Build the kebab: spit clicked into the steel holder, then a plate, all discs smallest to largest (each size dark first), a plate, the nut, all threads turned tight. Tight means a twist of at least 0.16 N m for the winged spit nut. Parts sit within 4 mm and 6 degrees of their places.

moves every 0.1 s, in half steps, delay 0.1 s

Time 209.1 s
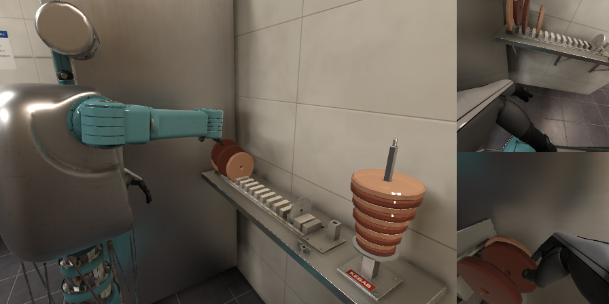C518 R490577541558575532451500587003t516533624i516560625m506543564e484534435 L408612459532565431441456432096t515512623i521394624m504394625e311590451

R498386499e504436500
R498386499e500442500
R503388493e502442496
R511394479497498497500
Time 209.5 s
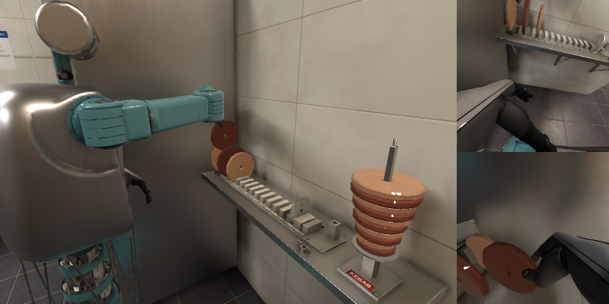C518 R489553541558575532451500587003t516533624i516560625m506544563e485520435 L408612459532565431441456432096t515512623i521394624m504394625e311590451

R524414454492498492500
R536442426486496487500
R545464411482494486500
R547472405482494486500
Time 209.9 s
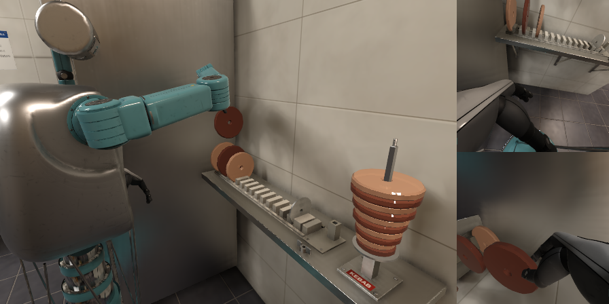C518 R495537529562574528449510586003t516533624i516560625m506544563e490510429 L408612459532565431441456432096t515512623i521394624m504394625e311590451

R548476403483494484500e542474429
R548476403481494483500e535472428
R548476403480494485500e532480431
R550478404480494485500e525480432
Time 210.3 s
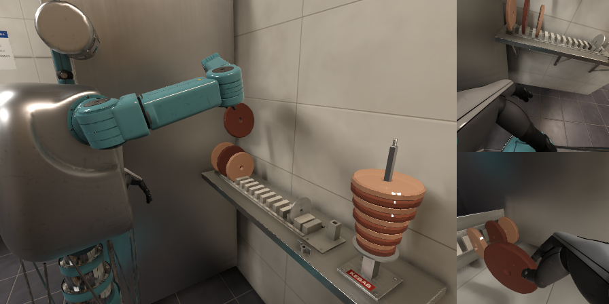C518 R506531509568569523447526581003t517533624i516560625m506544563e499505414 L408612459532565431441456432096t515512623i521394624m504394625e311589451

R550476404480494485500t501529487m500501500
R549476401480494485500
R548476403481494483500
R550478404481494483500
